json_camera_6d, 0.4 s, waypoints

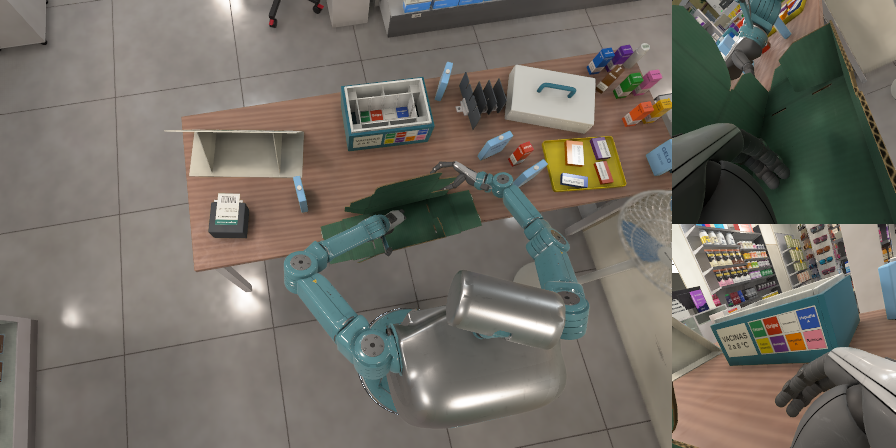R 367 -158 1578, -85 37 37, -30 -92 24, 50, tips 16 14 124, 21 79 125, 4 80 125. L 197 13 1548, 0 29 96, -73 66 -20, 70, tips 16 0 124, 20 -86 125, 4 -85 124. Base. Camera 2278, 0 -30 -96
{"right": {"position": [0.367, -0.158, 1.578], "rotation": [-0.431, -0.090, -0.898, -0.303, -0.923, 0.238], "gripper": 0.050, "thumb": [0.016, 0.014, 0.124], "index": [0.021, 0.079, 0.125], "middle": [0.004, 0.080, 0.125]}, "left": {"position": [0.197, 0.013, 1.548], "rotation": [0.685, 0.697, -0.214, -0.729, 0.656, -0.196], "gripper": 0.070, "thumb": [0.016, 0.000, 0.124], "index": [0.020, -0.086, 0.125], "middle": [0.004, -0.085, 0.124]}, "base": [0.000, 0.000, 0.000]}

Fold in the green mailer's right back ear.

{"right": {"position": [0.366, -0.117, 1.569], "rotation": [-0.395, -0.095, -0.914, -0.333, -0.912, 0.239], "gripper": 0.050, "thumb": [0.015, 0.014, 0.124], "index": [0.021, 0.079, 0.125], "middle": [0.004, 0.080, 0.125]}, "left": {"position": [0.194, 0.021, 1.564], "rotation": [0.683, 0.698, -0.216, -0.731, 0.651, -0.205], "gripper": 0.068, "thumb": [0.015, -0.005, 0.125], "index": [0.021, -0.088, 0.125], "middle": [0.004, -0.088, 0.125]}, "base": [0.000, 0.000, 0.000]}
